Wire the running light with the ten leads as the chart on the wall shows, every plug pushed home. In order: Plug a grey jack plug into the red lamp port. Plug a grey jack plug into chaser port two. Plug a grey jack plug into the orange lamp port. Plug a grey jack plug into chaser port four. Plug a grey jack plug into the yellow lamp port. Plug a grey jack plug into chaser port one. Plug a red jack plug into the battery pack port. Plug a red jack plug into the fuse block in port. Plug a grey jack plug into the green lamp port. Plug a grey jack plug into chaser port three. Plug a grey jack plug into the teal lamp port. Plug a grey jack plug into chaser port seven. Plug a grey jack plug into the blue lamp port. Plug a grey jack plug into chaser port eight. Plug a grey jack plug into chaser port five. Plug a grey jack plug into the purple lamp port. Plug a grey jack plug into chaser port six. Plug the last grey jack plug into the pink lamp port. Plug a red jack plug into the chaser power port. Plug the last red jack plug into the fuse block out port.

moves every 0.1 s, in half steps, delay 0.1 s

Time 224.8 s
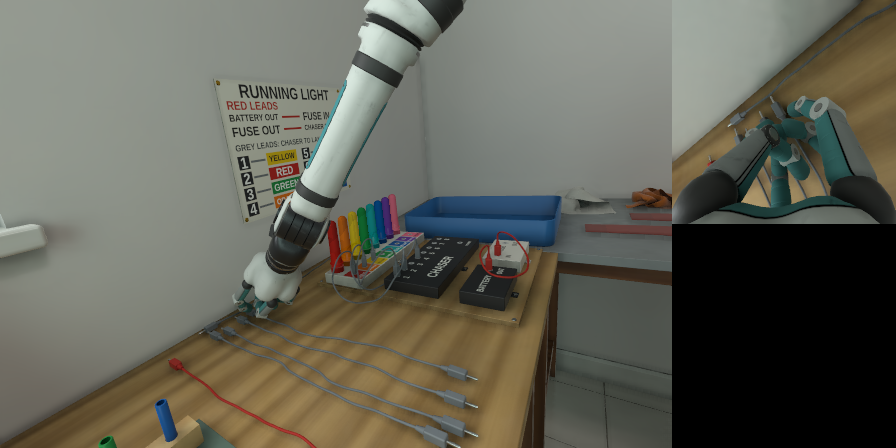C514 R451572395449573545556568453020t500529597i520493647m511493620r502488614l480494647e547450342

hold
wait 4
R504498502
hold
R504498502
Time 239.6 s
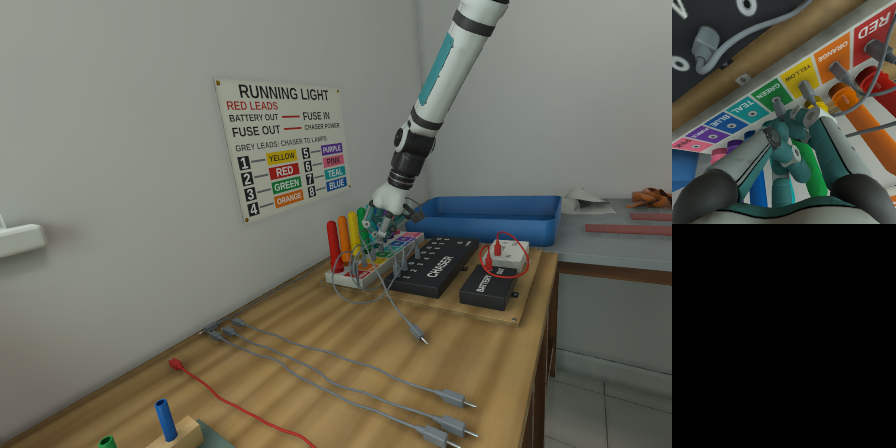C514 R519561441463590522423457547021t500530595i510500645m510494622r505486613l492499644e583431369

R506516497l512501494
R506518497l512499494
R506520494l513496494
R506522494l515494492
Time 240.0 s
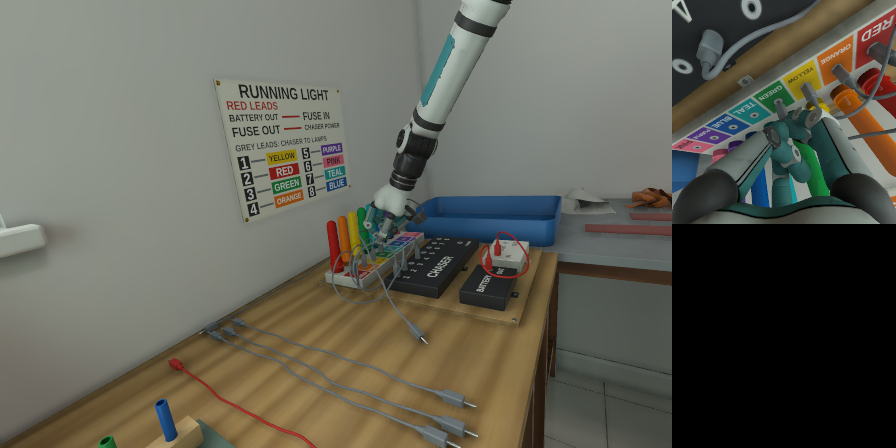C514 R520562441463590523423457547021t500530595i511503645m510494622r505486613l493502644e583431369

R507522495l516494492
R507522495499500497500r507497488l516495491
R506520494
R504512493
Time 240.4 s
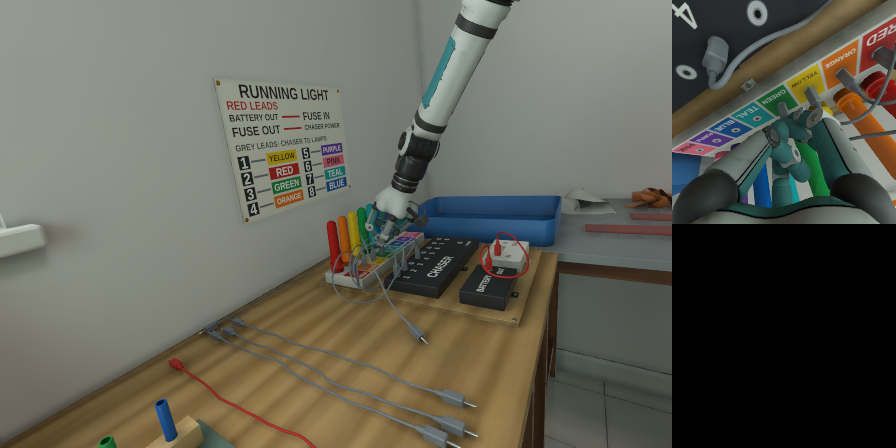C514 R521563441463590523423457547021t500530595i512504645m510494622r505486613l494501643e583432370

hold
hold
hold
R504506493
R504500493
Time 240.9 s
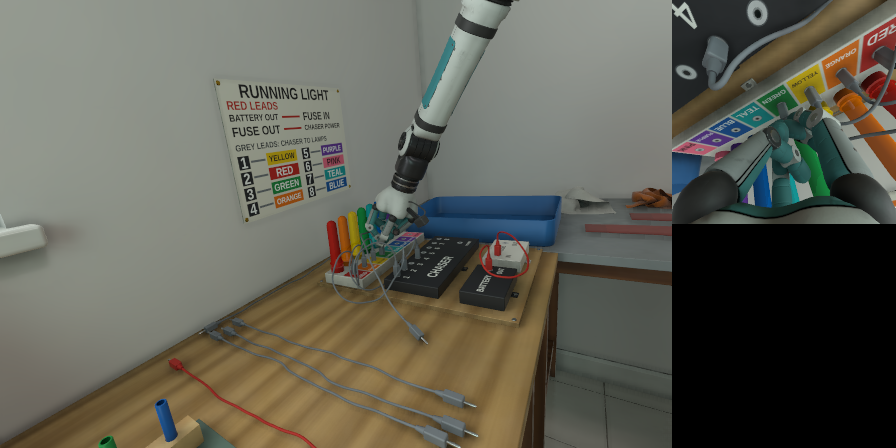C514 R521563441463590523423457547021t500530595i512504645m510494622r505486612l494501643e583431370

R504496493
R504494493l509498495
R504494493l512499492
Rl514500491
